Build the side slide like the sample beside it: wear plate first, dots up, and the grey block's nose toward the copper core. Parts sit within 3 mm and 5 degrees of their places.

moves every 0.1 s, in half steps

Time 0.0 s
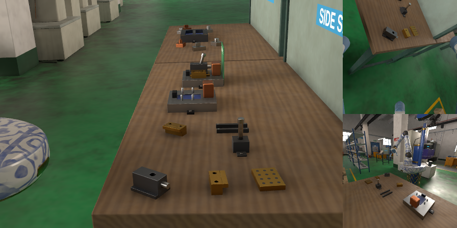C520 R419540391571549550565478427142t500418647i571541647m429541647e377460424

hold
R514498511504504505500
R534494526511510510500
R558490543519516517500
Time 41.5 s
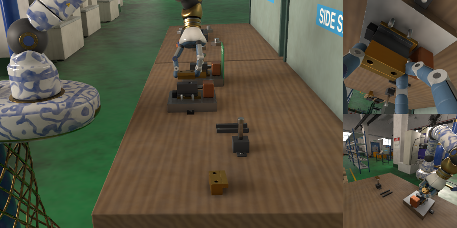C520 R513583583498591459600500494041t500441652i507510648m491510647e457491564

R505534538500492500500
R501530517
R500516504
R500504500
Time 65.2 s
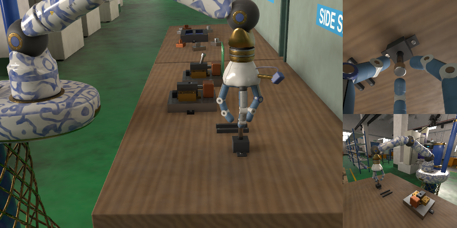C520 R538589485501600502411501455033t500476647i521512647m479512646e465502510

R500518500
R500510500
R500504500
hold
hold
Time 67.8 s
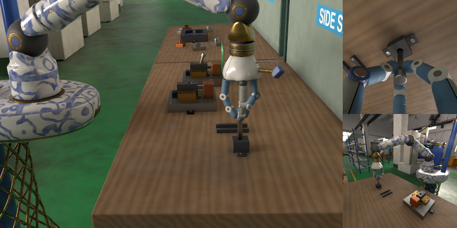C520 R538584485501600502411502455007t500489646i509506647m489506646e464501511

R498446505499496503500t500511494i485490491m515492491
R497450517499484503500t500512493i484490489m516491490
R493454532502470504500
R488460554503454505500
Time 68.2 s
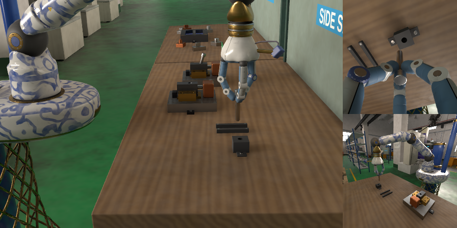C520 R537574488499600502417500445006t500490646i509506647m489506646e462496513

R487466570502440508500
R484472583504430509500
R481480591507424510500
R481484595507422510500e489478523
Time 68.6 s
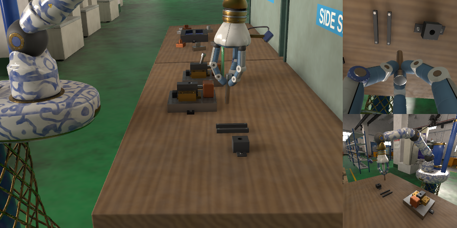C520 R533568507492600502459499409006t500490646i509506646m489506646e460490519

R482486597507422510500e491484522
R481488595511422508500
R482490597513420509500
R480492598513422509500
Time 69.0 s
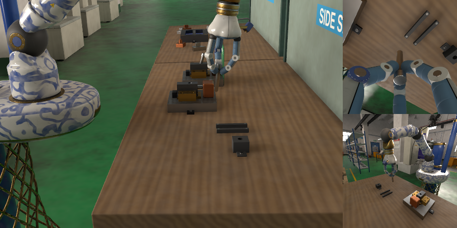C520 R528566528486599502516504401006t500490646i509506646m489506646e458487524

R482494597513424509500
R481494595515424508500
R480496598518422509500
R481498600518420509500
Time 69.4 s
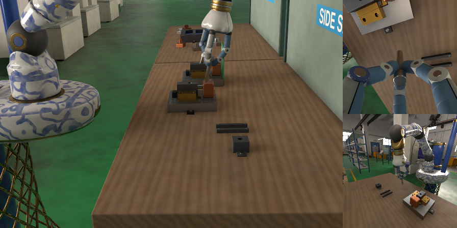C520 R524565549479598502566515426006t500490646i509506646m489506646e459487530

R482500602520420510500
R481502600522422509500
R479506596522426509500e519526522
R481512580519438507500
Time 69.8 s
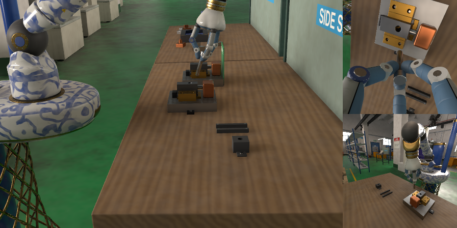C520 R519566569472596502593527475006t500490646i509506646m489506646e463491536

R485520561516454506500
R487522537511470504500
R490520520505484502500
R493512508
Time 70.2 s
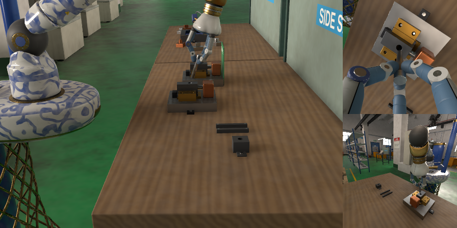C520 R517570576470595503595530496006t500490646i509506646m489506646e465494538

hold
R499500498
hold
R500500500
R498504501
